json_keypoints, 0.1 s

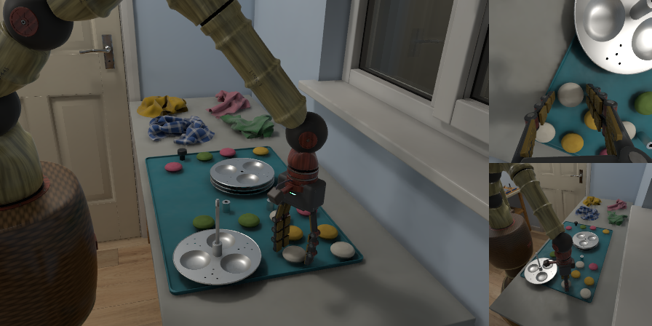R 579 -338 34, 0 0 -100, -31 95 0, 66. Base. Camera 94 -964 617, 44 79 -43, 88 -48 3
{"arm": {"points": [579.9, -337.8, 154.0, 592.6, -378.4, 33.9, 566.2, -296.9, 34.2]}, "base": [0.0, 0.0, 0.000]}

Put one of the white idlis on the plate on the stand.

{"arm": {"points": [579.3, -337.5, 152.5, 589.3, -368.8, 32.5, 569.0, -306.3, 32.5]}, "base": [0.1, 0.0, 0.000]}
